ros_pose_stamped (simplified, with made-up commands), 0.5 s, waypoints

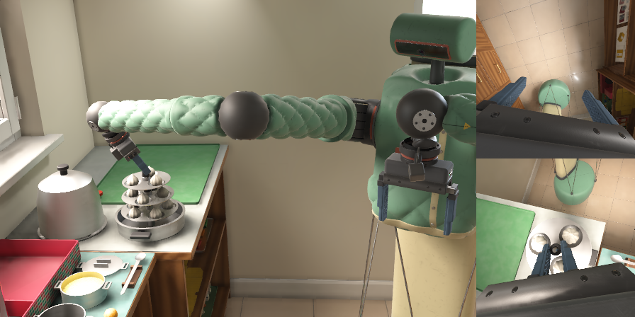R 489 -728 196, -41 29 -87, 58 82 0, 21. L 686 133 322, 0 0 -100, 0 -100 0, 110. Base. Camera 1647 388 830, -77 -52 -36, -54 84 -5
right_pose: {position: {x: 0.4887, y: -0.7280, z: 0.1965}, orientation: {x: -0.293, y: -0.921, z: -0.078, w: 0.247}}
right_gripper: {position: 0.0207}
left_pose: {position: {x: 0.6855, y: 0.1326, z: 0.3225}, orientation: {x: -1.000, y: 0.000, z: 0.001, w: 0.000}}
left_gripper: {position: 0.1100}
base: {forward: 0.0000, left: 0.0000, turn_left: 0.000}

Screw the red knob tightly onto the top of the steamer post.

right_pose: {position: {x: 0.4897, y: -0.7297, z: 0.1985}, orientation: {x: -0.293, y: -0.920, z: -0.077, w: 0.247}}
right_gripper: {position: 0.0357}
left_pose: {position: {x: 0.6851, y: 0.1324, z: 0.3227}, orientation: {x: -1.000, y: -0.001, z: 0.000, w: 0.000}}
